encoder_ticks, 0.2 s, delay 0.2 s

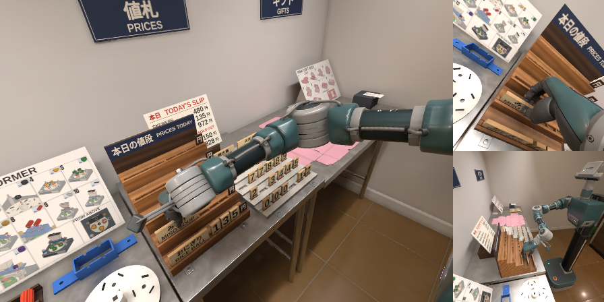R joints 77 -2 -93 85 35 -86 92, 548 198 76, 9 0 -100, 100 -2 9, 3, tips 15 37 124, 24 54 125, 6 55 125, -10 42 56, -22 41 51. Torso joints 694. Base. Camera 152 292 519, 68 -49 -54, -63 -77 -9
2926,2024,986,3013,2444,1066,3092,3,15,37,124,24,54,125,6,55,125,-10,42,56,-22,41,51,694,0,0,2048

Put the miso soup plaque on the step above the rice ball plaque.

2926,2023,985,3012,2443,1066,3092,9,15,33,125,24,57,125,6,58,125,-10,42,56,-21,41,51,694,0,0,2048
